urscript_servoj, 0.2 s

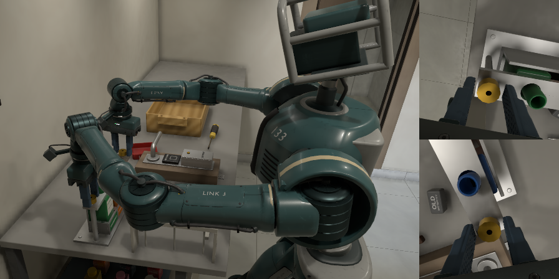R joints 80 34 -73 71 -101 97 -45, 571 -228 155, 1 1 -100, 99 -16 1, 35. L joints 84 4 -78 54 -102 95 46, 572 22 155, 0 0 -100, -4 -100 0, 35. Torso joints 394. Base. Camera 208 733 748, 8 -88 -47, -99 -12 6
servoj([1.3967, 0.5933, -1.2823, 1.2422, -1.7645, 1.6883, -0.7904]) # right
rq_move(173) # right
servoj([1.4592, 0.0746, -1.3594, 0.9400, -1.7790, 1.6657, 0.8002]) # left
rq_move(173) # left
set_torso([0.394])
set_base([0.000, 0.000, 0.0000])

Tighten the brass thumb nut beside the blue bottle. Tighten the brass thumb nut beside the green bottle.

servoj([1.4087, 0.5969, -1.3025, 1.2392, -1.7431, 1.6773, -1.2714]) # right
servoj([1.4363, 0.0703, -1.3105, 0.9435, -1.8269, 1.6885, 1.2766]) # left
set_base([0.000, 0.000, 0.0003])
